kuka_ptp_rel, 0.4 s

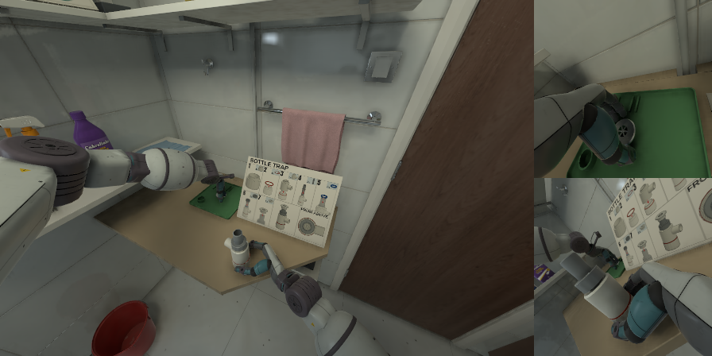R joints 32 23 -43 110 -144 23 -115, 574 156 26, -1 95 -30, 100 1 0, 58, tips 22 19 153, 29 97 155, 6 98 155. L joints 115 40 -122 71 59 -41 76, 928 368 26, 1 0 -100, -94 -34 -1, 68, tips 22 -13 154, 34 -102 155, 9 -102 154. Torso joints 461. Base. Camera 213 12 657, 81 11 -57, 14 -99 0

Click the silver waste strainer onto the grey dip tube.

R: GRIP(43.3)
L: PTP_REL {A1 0.09, A2 0.10, A3 0.04, A4 0.16, A5 -0.01, A6 -0.10, A7 -0.03}
L: GRIP(64.3)
L: SET_thumb({thumb_x -0.7, thumb_y -3.1, thumb_z 0.0})
L: SET_index({index_x 0.0, index_y 2.9, index_z 0.0})
L: SET_middle({middle_x 0.0, middle_y 3.3, middle_z 0.0})
